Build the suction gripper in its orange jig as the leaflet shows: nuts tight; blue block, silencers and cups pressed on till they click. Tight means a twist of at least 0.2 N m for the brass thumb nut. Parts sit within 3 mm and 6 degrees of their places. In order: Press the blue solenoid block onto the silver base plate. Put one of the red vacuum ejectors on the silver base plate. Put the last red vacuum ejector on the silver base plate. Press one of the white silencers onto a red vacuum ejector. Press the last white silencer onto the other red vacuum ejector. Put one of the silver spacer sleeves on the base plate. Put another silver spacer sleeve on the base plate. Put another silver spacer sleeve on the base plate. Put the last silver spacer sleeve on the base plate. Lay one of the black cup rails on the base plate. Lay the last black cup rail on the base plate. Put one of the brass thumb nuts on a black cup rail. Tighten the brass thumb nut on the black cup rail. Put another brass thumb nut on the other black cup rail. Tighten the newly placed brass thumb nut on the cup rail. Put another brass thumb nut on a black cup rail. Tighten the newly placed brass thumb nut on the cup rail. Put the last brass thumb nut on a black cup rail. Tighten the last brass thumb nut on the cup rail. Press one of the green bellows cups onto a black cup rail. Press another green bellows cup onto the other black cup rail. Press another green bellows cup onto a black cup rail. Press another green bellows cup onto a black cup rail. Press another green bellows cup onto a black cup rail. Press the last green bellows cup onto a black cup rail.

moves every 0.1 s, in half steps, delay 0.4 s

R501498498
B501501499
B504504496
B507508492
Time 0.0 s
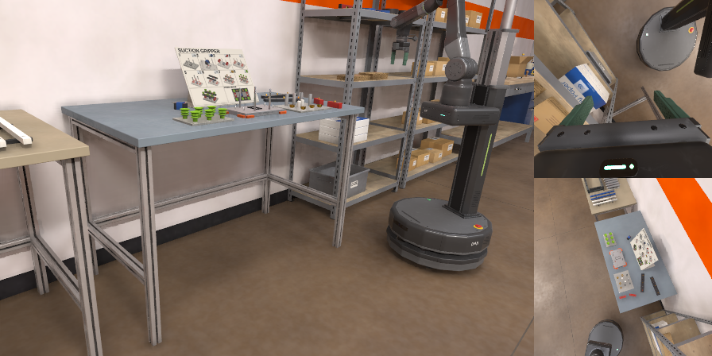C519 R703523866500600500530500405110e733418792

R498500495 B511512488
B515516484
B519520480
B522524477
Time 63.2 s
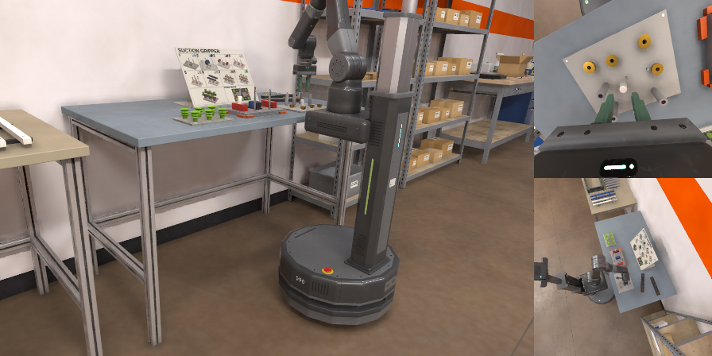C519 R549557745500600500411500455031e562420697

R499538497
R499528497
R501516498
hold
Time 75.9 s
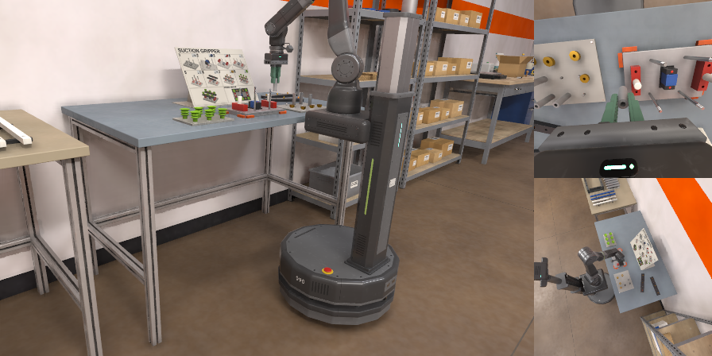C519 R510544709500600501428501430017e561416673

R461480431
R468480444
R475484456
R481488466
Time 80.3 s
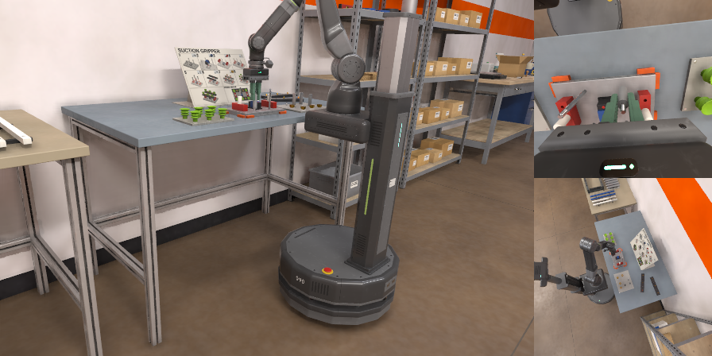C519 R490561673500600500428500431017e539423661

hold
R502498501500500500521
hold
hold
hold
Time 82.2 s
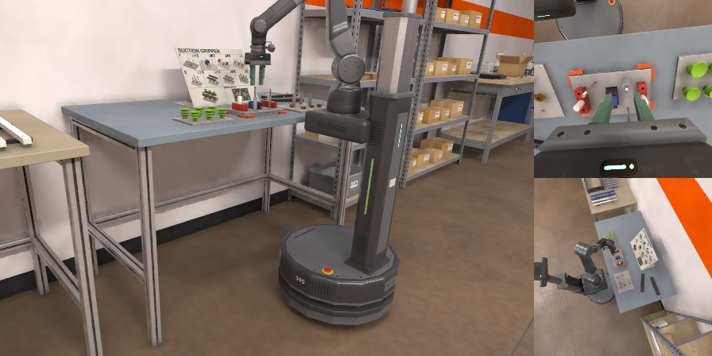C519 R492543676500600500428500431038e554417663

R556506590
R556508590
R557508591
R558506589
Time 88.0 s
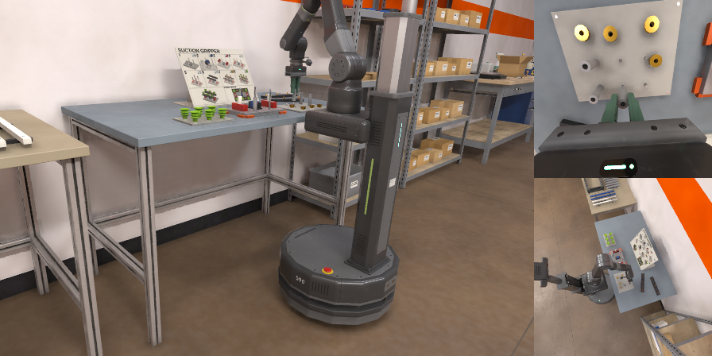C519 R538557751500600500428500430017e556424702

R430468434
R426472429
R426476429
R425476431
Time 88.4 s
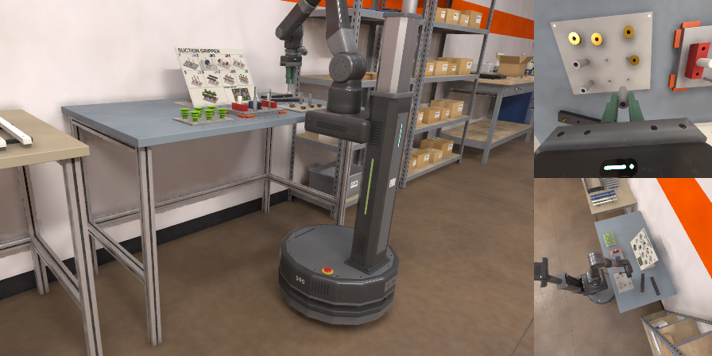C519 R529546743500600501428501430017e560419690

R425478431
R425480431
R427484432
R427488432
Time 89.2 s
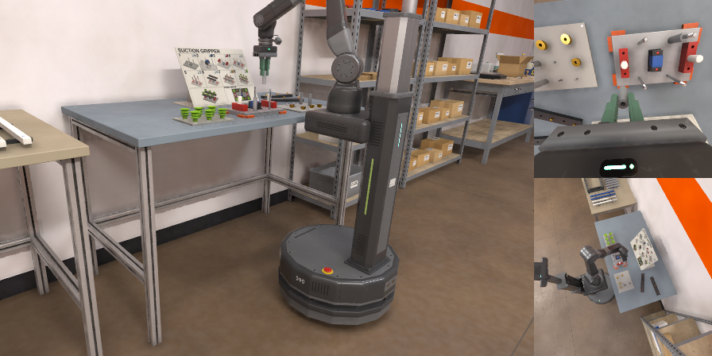C519 R497537713500600501428501430017e557417675

R453498456
R463498466
R472500475
R484500483
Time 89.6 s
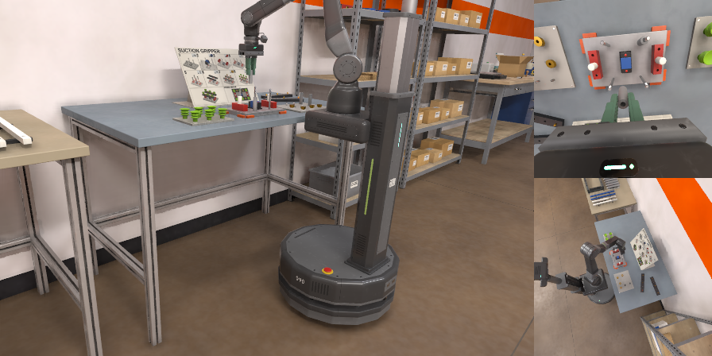C519 R482536699500600501428501430017e550419671

R490498488
R495498493
hold
R502504501
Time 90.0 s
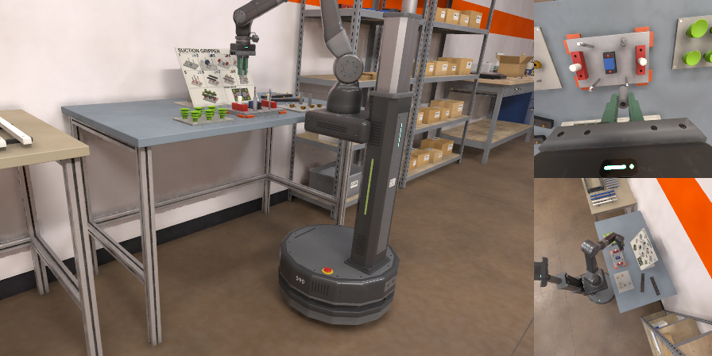C519 R474536692500600500428501430017e544421669

R502506501
R502506501
R503504499
R503502499
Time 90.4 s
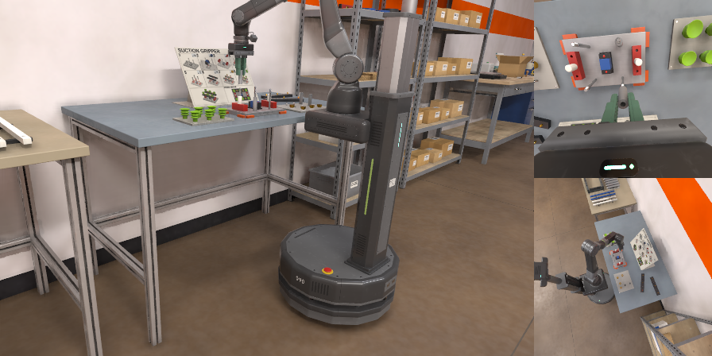C519 R473536691500600500428500430017e543421668

hold
R502500501
hold
hold
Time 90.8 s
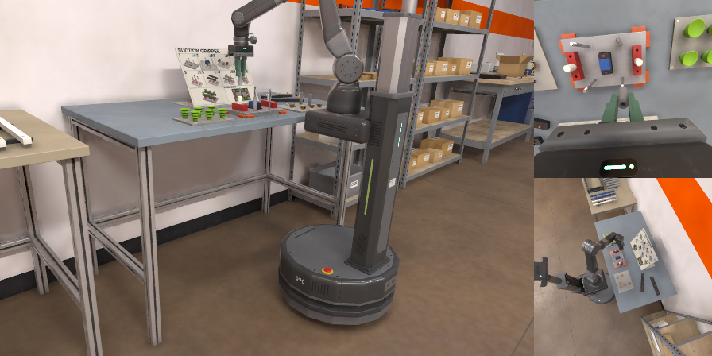C519 R473537691500600500428500430017e543422668

hold
hold
hold
R505498503
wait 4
R502502501
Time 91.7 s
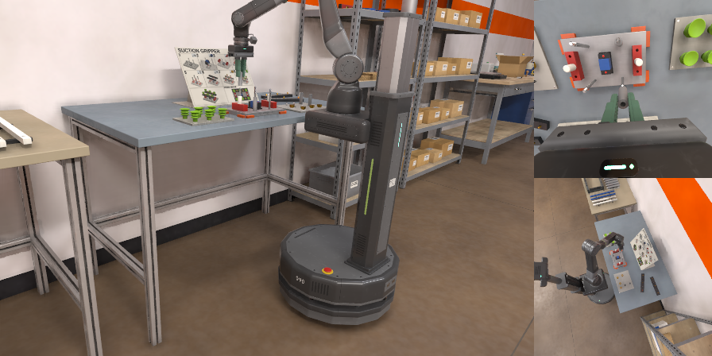C519 R473537691500600500428500430017e542422669

R502508501
R503510499
R503510499
R502508501
R502504501
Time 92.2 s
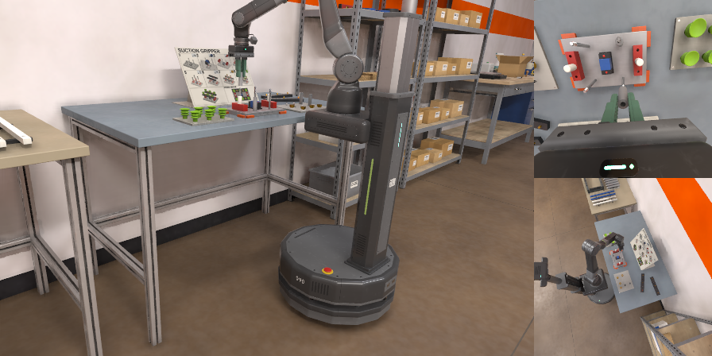C519 R473538691500600500428500430017e542422669

hold
hold
R503512499
R502528501
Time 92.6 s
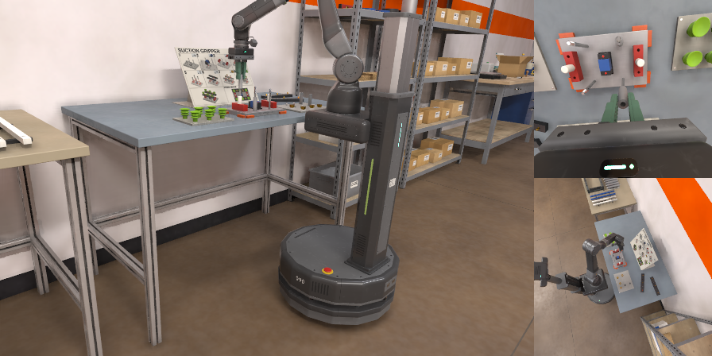C519 R473540691500600500428500430017e541422669

R502540501
R504546502
R503548499
R503548499
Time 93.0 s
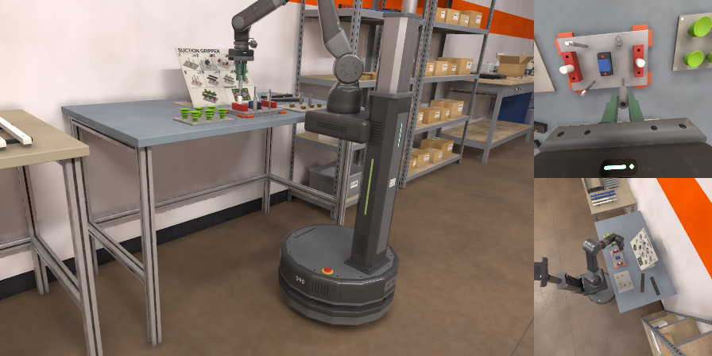C519 R473542691500600500428500430017e540423669

R502548501
R502546501
R503534499
R503518499
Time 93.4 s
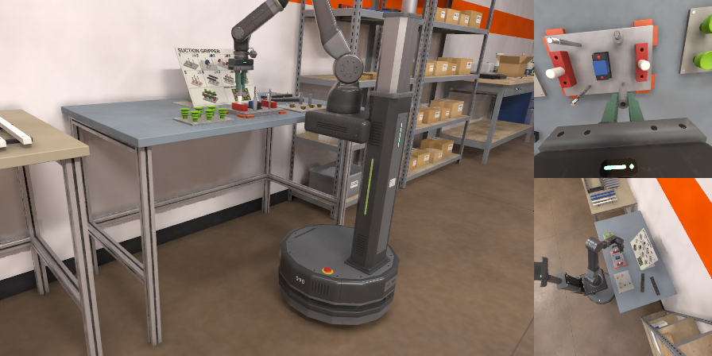C519 R473553691500600500428500430017e534426669

R504506502
R504500502
hold
hold
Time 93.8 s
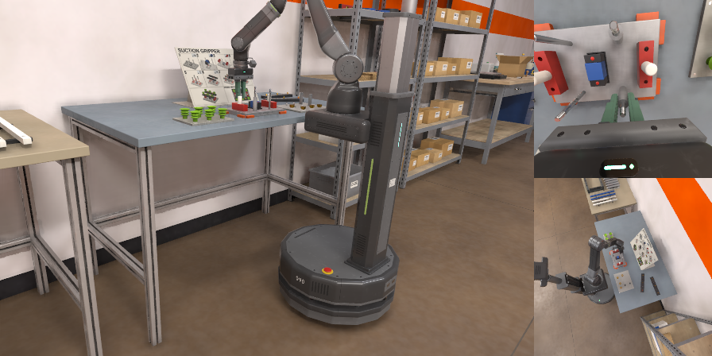C519 R473561691500600500428500430017e527430670

R503500499500500500521
hold
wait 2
R502498501
hold
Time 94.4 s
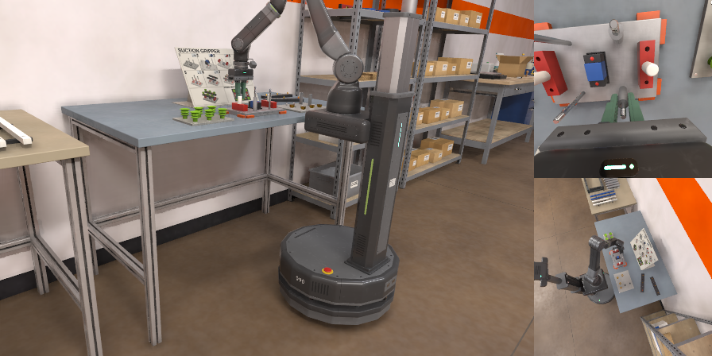C519 R473562691500600500428500430017e526430670

R502482501
R502454501
R503432499
R504424500
R509434504
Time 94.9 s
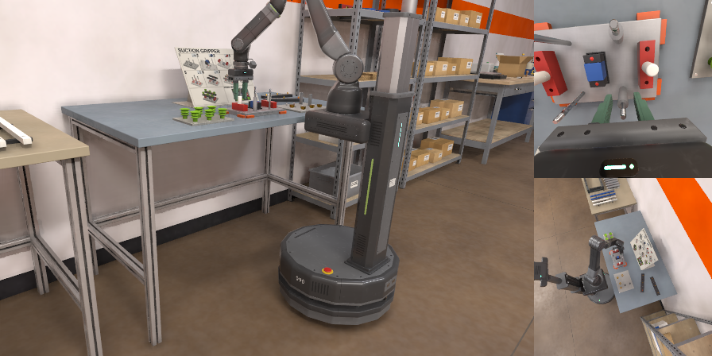C519 R473562691500600500428500430038e526430670

R519454512
R533472523
R550486534
R567496545
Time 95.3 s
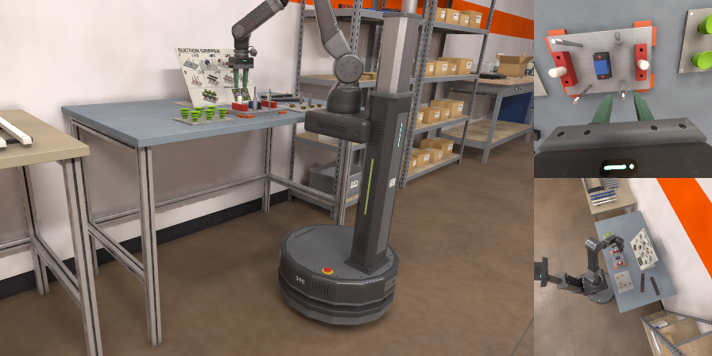C519 R473548691500600500428500430038e535425669

R579502553
R587502559
R589504560
R590506558
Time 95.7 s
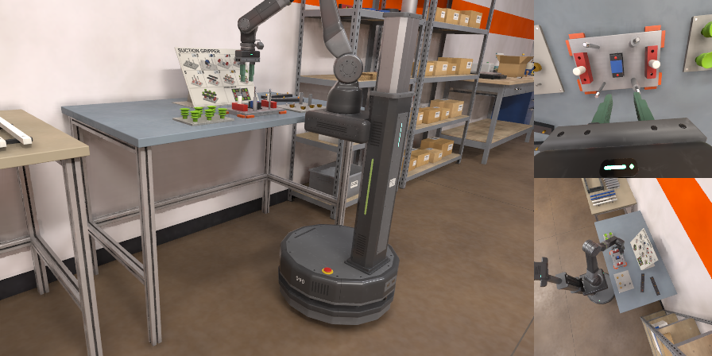C519 R481543697500600500428500430038e544421671

R590506558
R589506560
R589506560
R589508560
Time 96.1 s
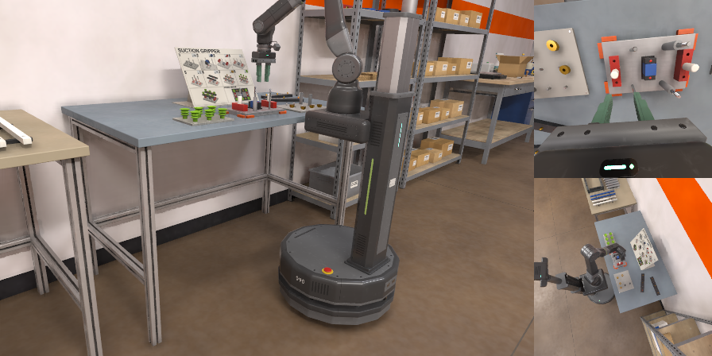C519 R500543710500600500428500430038e553418675

R589506560
R588506562
R588508562
R585510558
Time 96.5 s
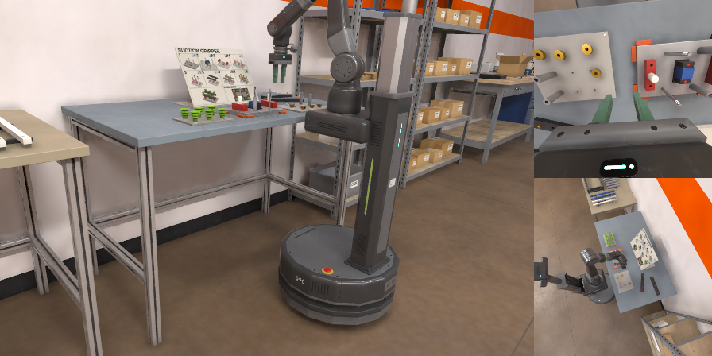C519 R519545722499600499428499430038e561417678

R582510556
R573512550
R564514543
R550516534
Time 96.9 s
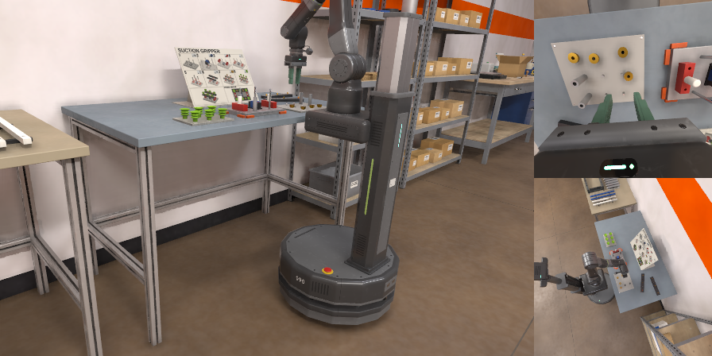C519 R538547735499600499428499430038e566416683

R538518528
R528518521
R521518512
R513516506
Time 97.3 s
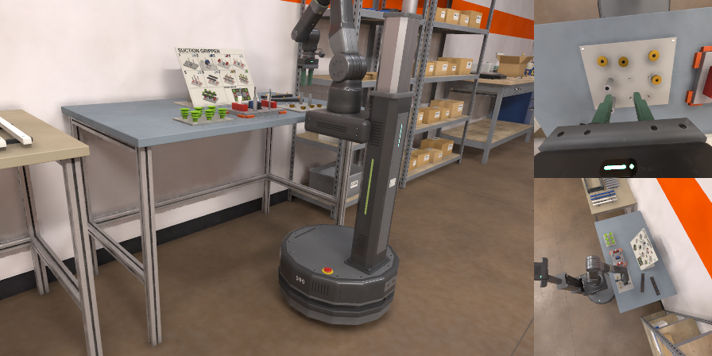C519 R553550745499600500428499430038e568417690

R505512503
R502506501
hold
R501500498
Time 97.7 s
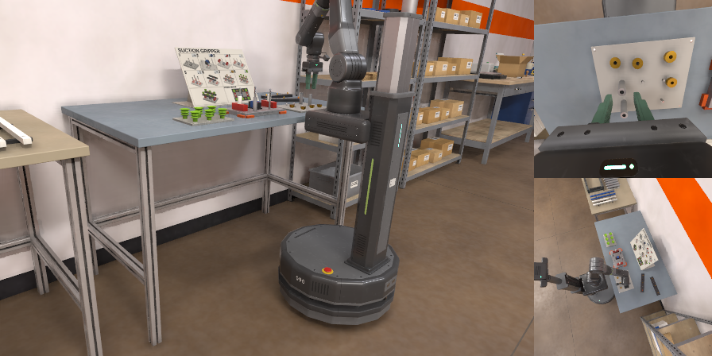C519 R559554749500600500428500430038e568419696

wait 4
R499500497
R497500496
hold
hold
hold
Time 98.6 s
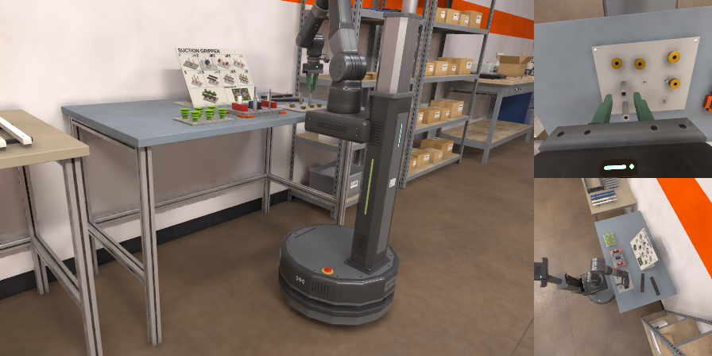C519 R559555750500600500428500430038e568420698

R500512500
R498526499
R499536497
R499540497
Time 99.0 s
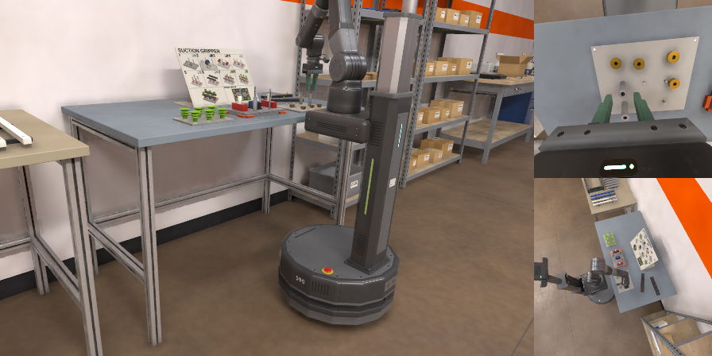C519 R559555750500600500428500430038e567420698

R499532497
R501518498
R501506498
hold
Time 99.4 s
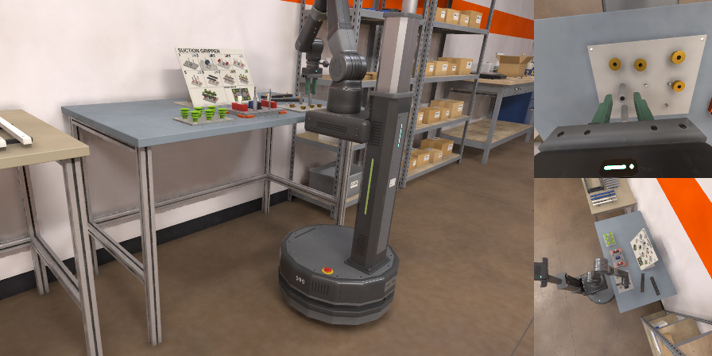C519 R558561749500600500428500430038e565422703

hold
R501500498500500500462
hold
hold
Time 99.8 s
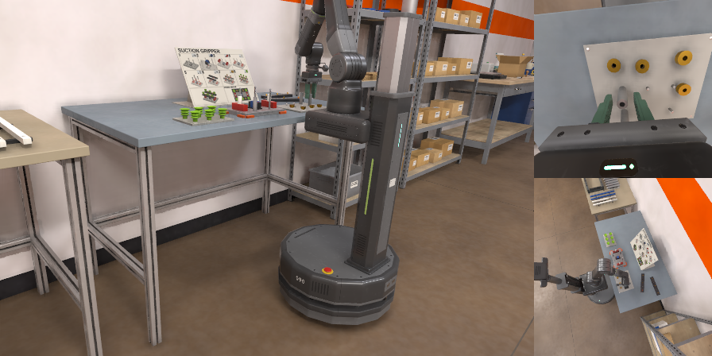C519 R558565749500600500428500430038e563424707

hold
hold
hold
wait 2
R500472500
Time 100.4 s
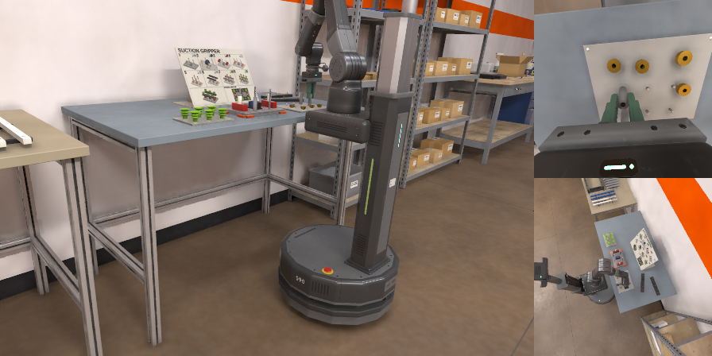C519 R558565749500600500428500430017e563424707

R499448497
R491440487
R480446477
R468454462
R457462447
R446470433
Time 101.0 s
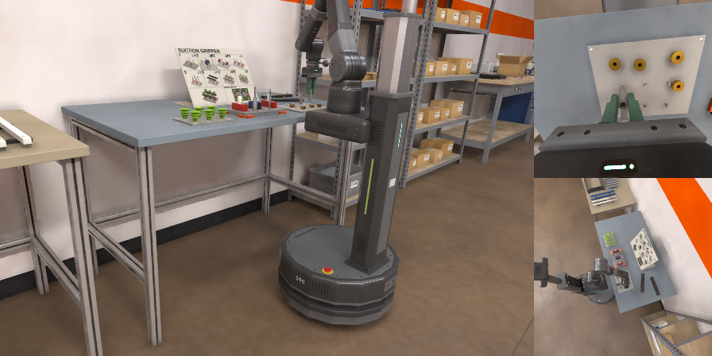C519 R558558749500600500428500430017e565422702

R437478424
R431482419
R431482419
R433482420
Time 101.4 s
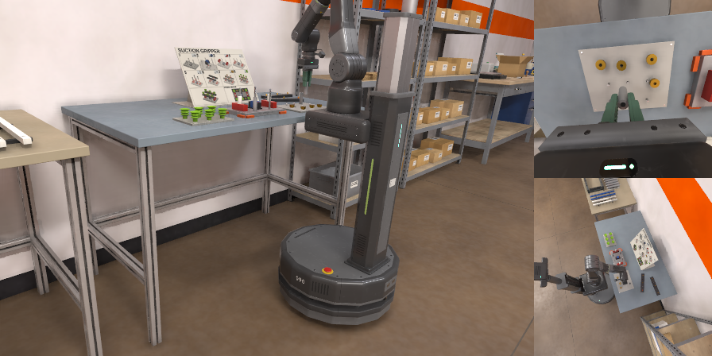C519 R550549740500600500428501430017e569417689

R433484420
R431484419
R432484421
R435482423
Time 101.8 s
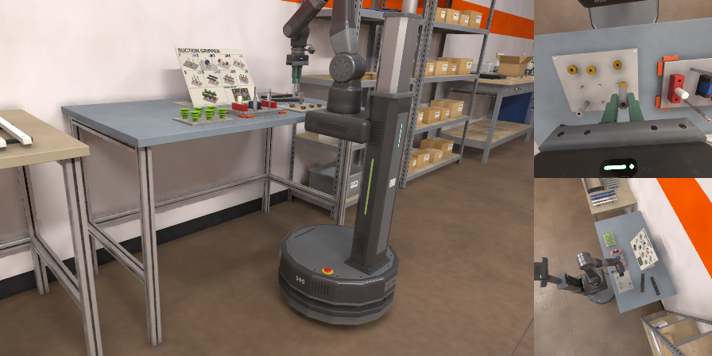C519 R536544723501600501428501430017e570415677

R440482428
R448480438
R456480449
R464484460499502502500
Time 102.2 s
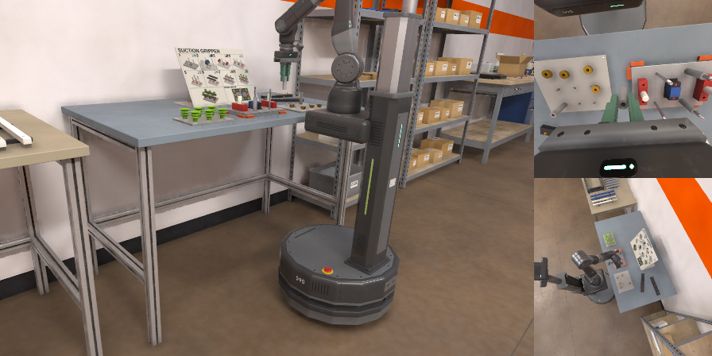C519 R521541706501600501428501430017e572414670

R473490469
R481494479
R488496488
R495498493
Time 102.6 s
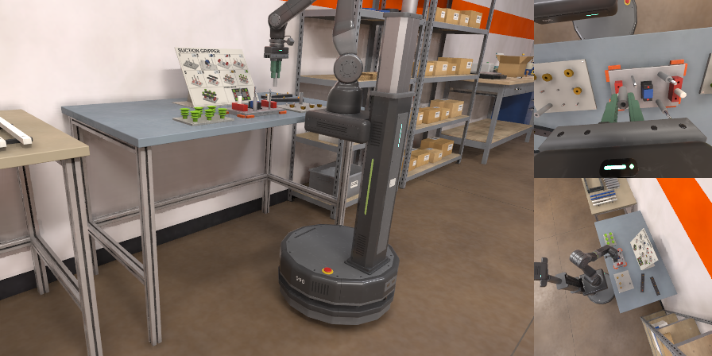C519 R510537693500600501428501430017e572414667

R499500497
R500504500
R500508500
R500508500
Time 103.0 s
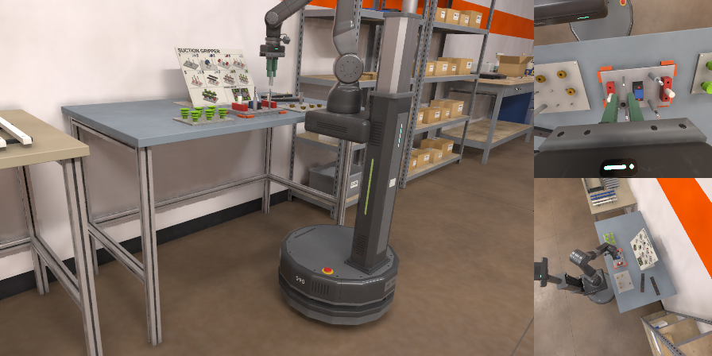C519 R507536689500600500428500431017e571414666

R502506501
hold
hold
hold
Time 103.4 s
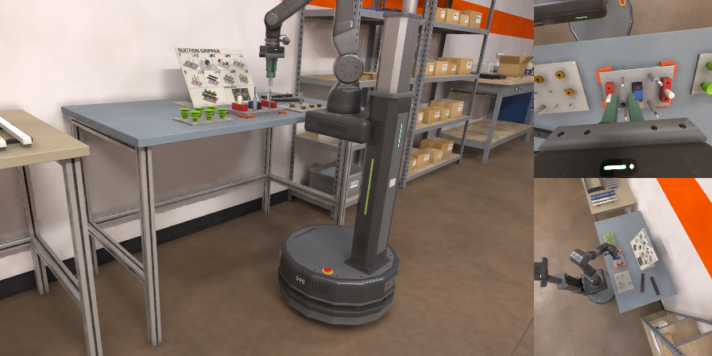C519 R506537689500600500428500431017e570414666

hold
hold
R501500503
hold
R502500501
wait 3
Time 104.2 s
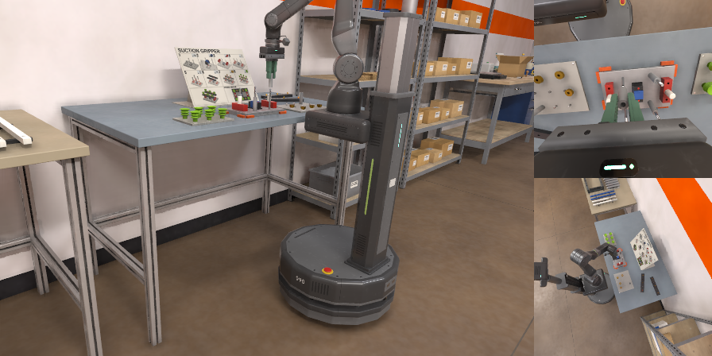C519 R506537689500600500428500431017e569414666

R500504500
R500508500
R503510499
R503510499
R500510500
hold
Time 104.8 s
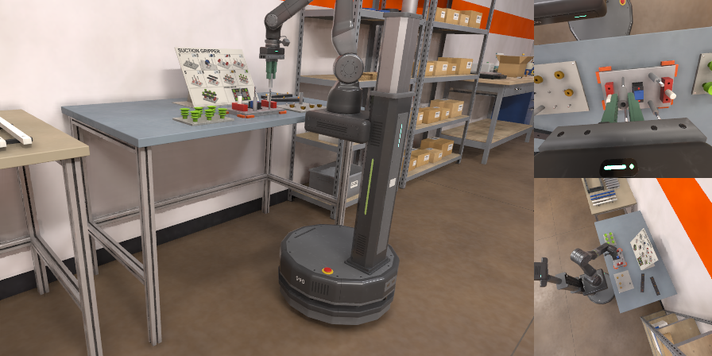C519 R506538689500600500428500431017e569414666

R502502501
hold
hold
R500512500
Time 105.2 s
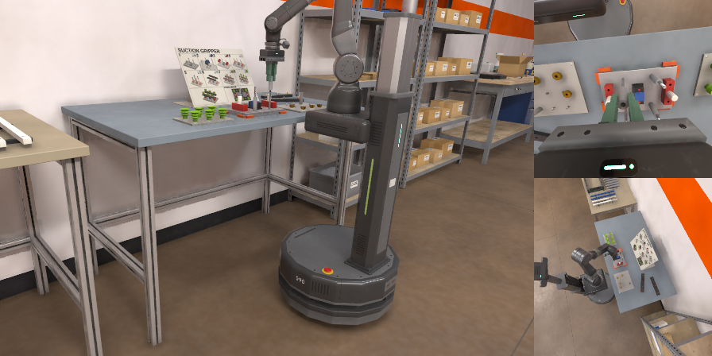C519 R506541689500600500428500431017e566415667

R500526500
R500540500
R502546501
R502550501
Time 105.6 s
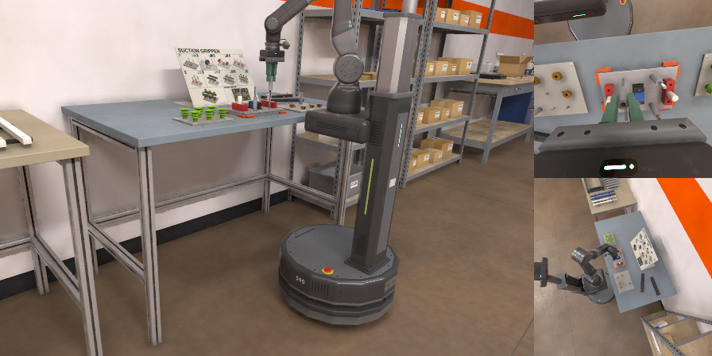C519 R507541689500600500428500431017e566415667

R502550501
R502550501
R502546501
R502534501
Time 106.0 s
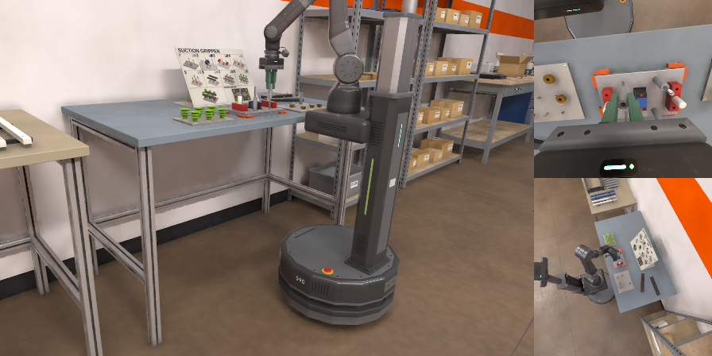C519 R506550689500600500428500431017e558416667

R502518501
R503506499
hold
hold
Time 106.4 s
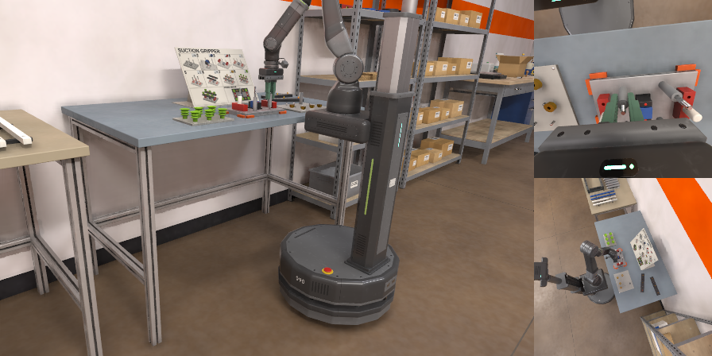C519 R506561689500600500428500431017e547420668

R500500500
R500500500500498500521
hold
hold
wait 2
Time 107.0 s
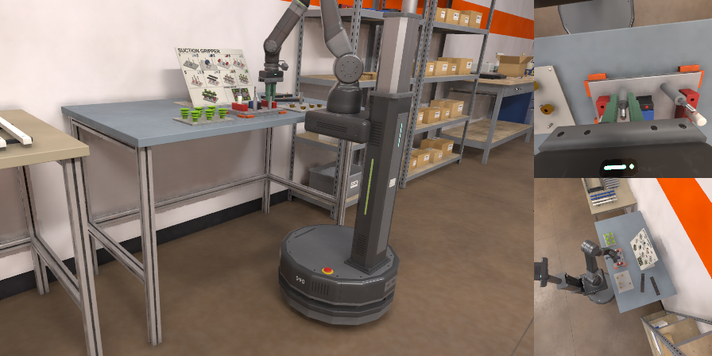C519 R507562689500600500428500431017e544421669

R502500501
R502496501
R502470501
R502442501
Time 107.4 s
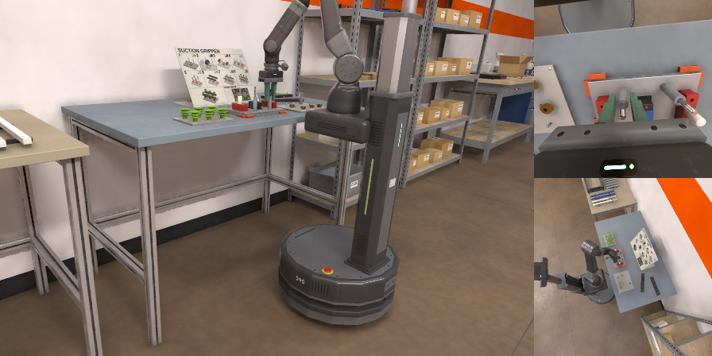C519 R506562689500600500428500430036e544421669

R503426499
R504426502
R507442513
R516464526
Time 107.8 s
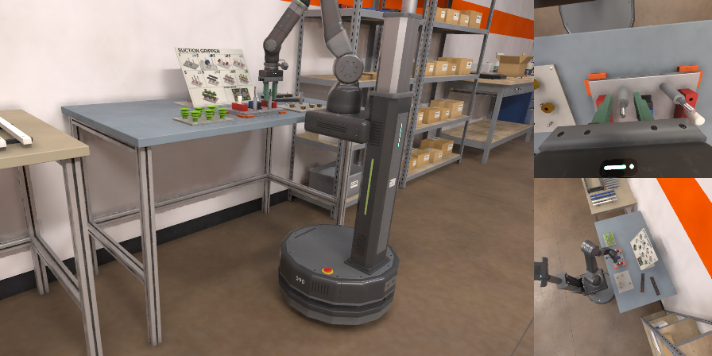C519 R506560689500600500428500430038e547420668

R525484544
R535494560
R547500577
R554504589
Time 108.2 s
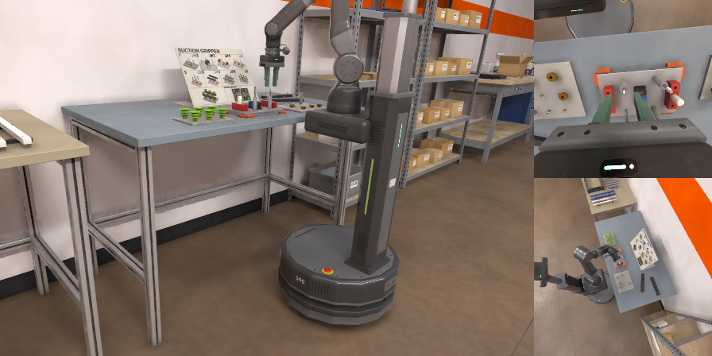C519 R507545690500600500428500430038e562415667

R556506595
R556508595
R556508595
R555508596
